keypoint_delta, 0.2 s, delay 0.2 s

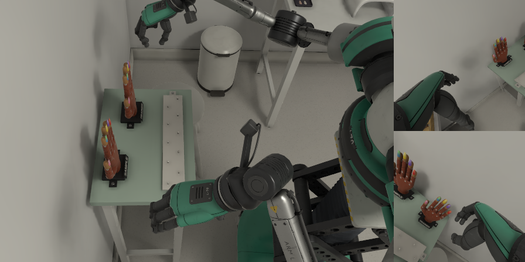R -75 739 842, -4 100 6, -99 -3 -10, 29, tips 15 25 124, 24 69 126, 6 69 125, -10 41 63, -22 40 59. L 31 647 266, 0 100 0, 100 0 -5, 96, tips 15 12 123, 21 -106 124, 4 -106 125, -13 -107 122, -28 -104 102. Base. Camera 1023, 6 82 57, 100 -7 0

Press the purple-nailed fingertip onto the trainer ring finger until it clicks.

R522522517510498492501501495t500500500i500500500m500501500r500500503l501499501 L500500499 B500500500
